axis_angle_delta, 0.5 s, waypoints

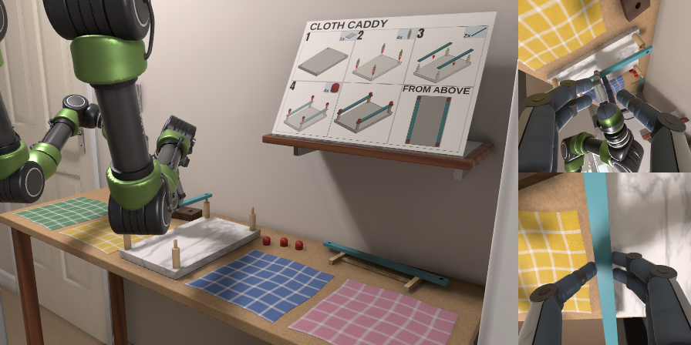R 494 110 100, 12 3 -99, -2 -100 -3, 14, tips 0 -16 145, 12 15 146, -12 15 146. L 514 255 216, 9 -66 -74, 83 -36 42, 29, tips 0 24 145, 12 -23 147, -12 -23 147. Base. Camera -332 -792 501, 79 56 -24, 58 -81 1

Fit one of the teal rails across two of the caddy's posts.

right position: -0.1 0.0 -0.8; gripper: 0.1; thumb: 0.0 1.8 -0.7; index: 0.0 -1.5 -0.6; middle: 0.0 -1.5 -0.6
left position: 0.0 0.0 0.0; rotation: 0.93 0.36 -0.06 0.1; gripper: 3.0; thumb: 0.0 0.0 0.0; index: 0.0 0.0 0.0; middle: 0.0 0.0 0.0
base: 0.0 0.0 0.0
